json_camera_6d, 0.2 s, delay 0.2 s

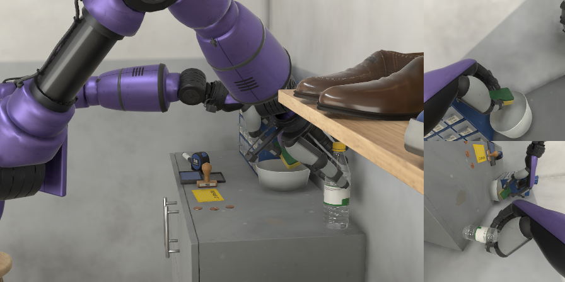R 304 88 1615, 71 66 26, -17 -20 97, 54, tips 26 42 217, 37 123 219, 7 122 219, -22 118 213, -48 122 191. L 225 4 1981, 51 81 28, -83 55 -8, 41, tips 27 -45 219, 42 -109 219, 11 -114 220, -17 -71 114, -37 -69 103. Camera 1350, -1 -98 -20
{"right": {"position": [0.304, 0.088, 1.615], "rotation": [-0.689, 0.724, 0.030, -0.167, -0.199, 0.966], "gripper": 0.054, "thumb": [0.026, 0.042, 0.217], "index": [0.037, 0.123, 0.219], "middle": [0.007, 0.122, 0.219], "ring": [-0.022, 0.118, 0.213], "little": [-0.048, 0.122, 0.191]}, "left": {"position": [0.225, 0.004, 1.981], "rotation": [0.223, 0.189, -0.956, -0.830, 0.551, -0.085], "gripper": 0.041, "thumb": [0.027, -0.045, 0.219], "index": [0.042, -0.109, 0.219], "middle": [0.011, -0.114, 0.220], "ring": [-0.017, -0.071, 0.114], "little": [-0.037, -0.069, 0.103]}}

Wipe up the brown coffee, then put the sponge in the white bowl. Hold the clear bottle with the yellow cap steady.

{"right": {"position": [0.303, 0.087, 1.615], "rotation": [-0.690, 0.724, 0.029, -0.167, -0.198, 0.966], "gripper": 0.039, "thumb": [0.027, 0.059, 0.214], "index": [0.036, 0.111, 0.217], "middle": [0.007, 0.118, 0.218], "ring": [-0.022, 0.119, 0.213], "little": [-0.048, 0.122, 0.191]}, "left": {"position": [0.232, 0.055, 1.994], "rotation": [0.228, 0.189, -0.955, -0.824, 0.560, -0.086], "gripper": 0.026, "thumb": [0.027, -0.049, 0.218], "index": [0.041, -0.109, 0.220], "middle": [0.011, -0.110, 0.219], "ring": [-0.017, -0.071, 0.114], "little": [-0.037, -0.069, 0.103]}}
